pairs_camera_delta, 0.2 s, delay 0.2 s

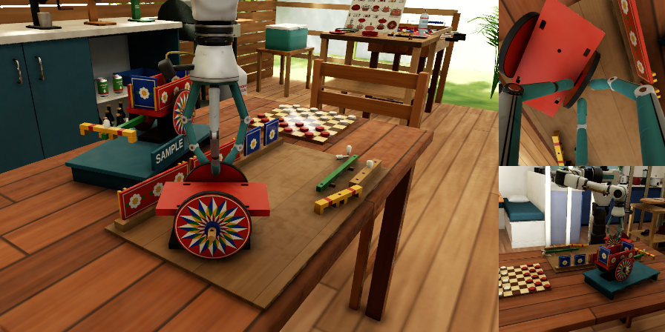R -58 -3 710, -2 92 38, -5 -38 92, 27, tips 0 -21 199, 17 10 200, -17 10 199. Base. Camera 410, 2 -91 -41

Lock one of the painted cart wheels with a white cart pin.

position x=+15 y=-39 z=-1 rotation rx=+0.0 ry=+0.2 rz=+0.1 grip=+1 thumb thumb_x=+0 thumb_y=+0 thumb_z=+0 index index_x=+0 index_y=+0 index_z=+0 middle middle_x=-1 middle_y=+0 middle_z=+0 | base forward=+0 left=+0 turn_left=+0.0
